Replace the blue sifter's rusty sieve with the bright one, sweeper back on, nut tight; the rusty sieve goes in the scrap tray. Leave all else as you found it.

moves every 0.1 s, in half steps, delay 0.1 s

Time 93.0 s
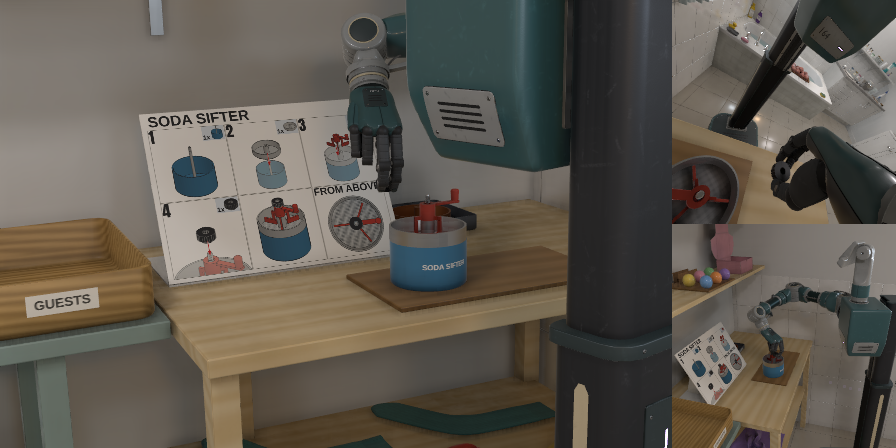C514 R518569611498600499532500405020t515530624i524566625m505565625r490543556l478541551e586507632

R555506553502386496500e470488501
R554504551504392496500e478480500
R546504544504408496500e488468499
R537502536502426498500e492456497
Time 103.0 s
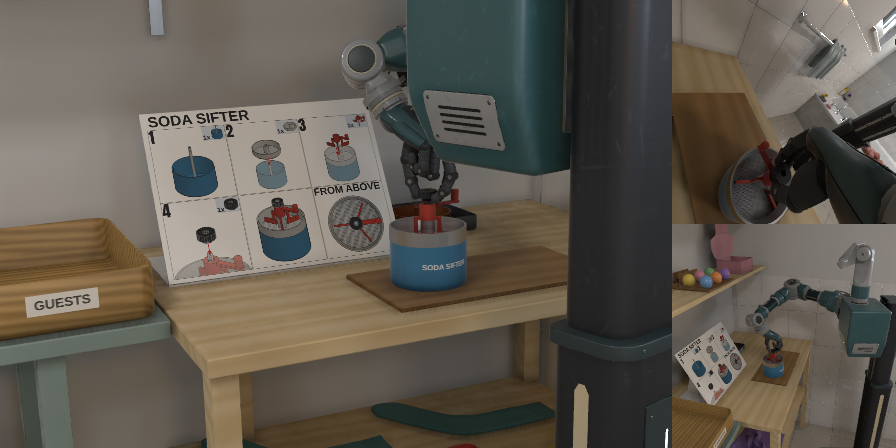C514 R532577625500600500572500430021t515528624i524563626m506564625r490540564l479539557e586503632

R500498498500622500500t502511497i499492497m500493497r500500497
R500498498500622500500t502513497i499491497m500492497l500500498e588506484
R500500498502622500500t502515496i498490497r500500497l500500498
R500498500502622500500i498490497m500491497l500500498
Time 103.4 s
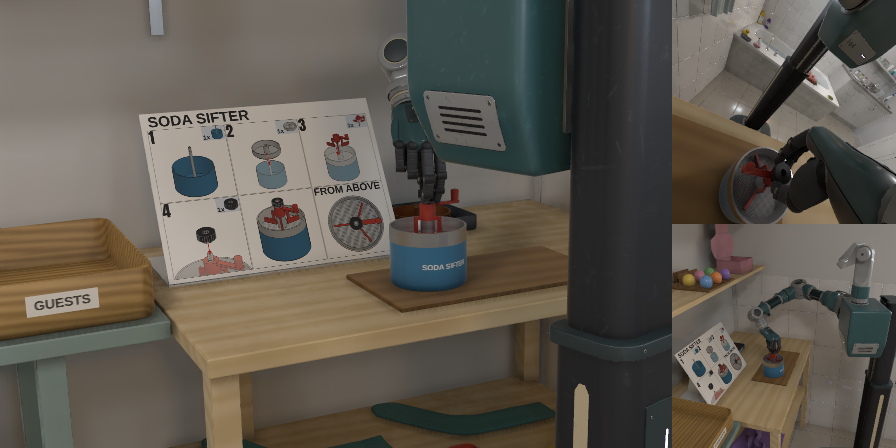C514 R532577625501600500494500400021t514528624i524562626m506564625r490540561l479540554e603505629

R500498500500622502500t503515496r500501497l500501498e608504460
R500500500502622502500l500501498
R500500500502620500500
R500498500502606502500m500490496r500501498
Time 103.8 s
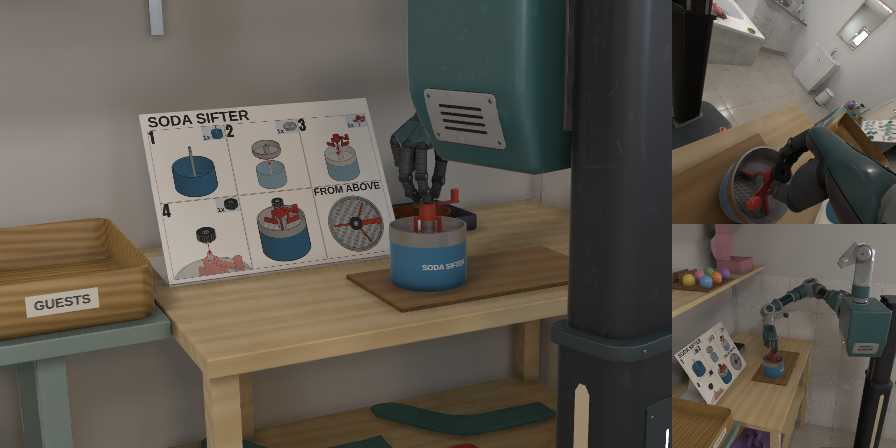C514 R532577625501600500420501440020t515528624i524562626m506564625r490541558l478541552e623506621

R500498500502590502500
R500498498502580502500
R500498498502574500500m499491496r500502499l500501499
R500498496502572500500
